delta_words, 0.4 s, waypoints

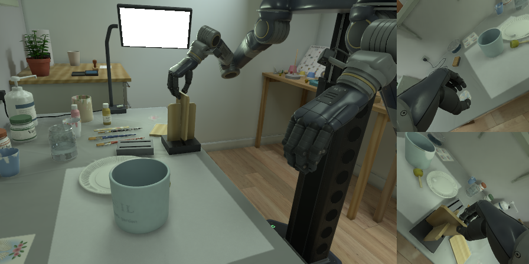R -57 244 978, -5 100 6, -84 -1 -54, 1, tips 16 38 124, 24 55 125, 5 53 125, -12 51 121, -28 52 109. L 203 215 430, 0 100 0, 93 0 36, 29, tips 15 -25 124, 21 -69 125, 4 -69 125, -12 -70 122, -28 -72 109. Base. Camera 1196, 2 37 93, 100 -5 0

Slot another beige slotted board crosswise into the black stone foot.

R down 9 tipaway 0 close 1t503533484i496481491m500493497r501495498l500500500 L right 0 open 1t500500500i500500500m500500500r500500500l500500500 B500500500
